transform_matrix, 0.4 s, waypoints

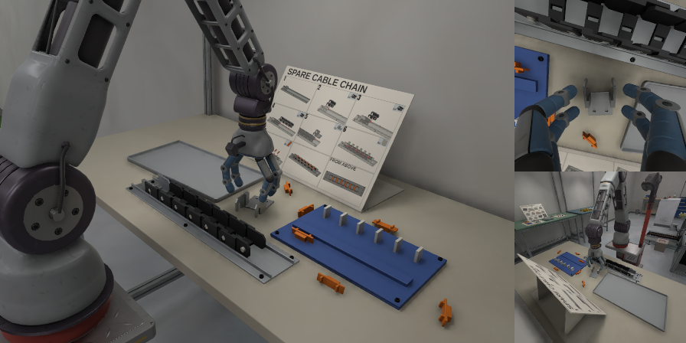R 752 42 899, -1 -1 -100, -27 96 0, 66, tips 18 -41 146, 18 41 146, -18 41 146, -18 -41 146. Base. Camera 154 -574 1341, 64 64 -42, 71 -70 3
matrix: -0.963 -0.270 -0.006 0.752 -0.270 0.963 -0.005 0.042 0.008 -0.003 -1.000 0.899; gripper: 0.066; thumb: 0.018 -0.041 0.146; index: 0.018 0.041 0.146; middle: -0.018 0.041 0.146; ring: -0.018 -0.041 0.146
base: 0.000 0.000 0.000

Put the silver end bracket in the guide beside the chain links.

matrix: -0.960 -0.278 -0.003 0.753 -0.278 0.960 -0.005 0.042 0.004 -0.004 -1.000 0.874; gripper: 0.067; thumb: 0.018 -0.040 0.146; index: 0.018 0.040 0.146; middle: -0.018 0.040 0.146
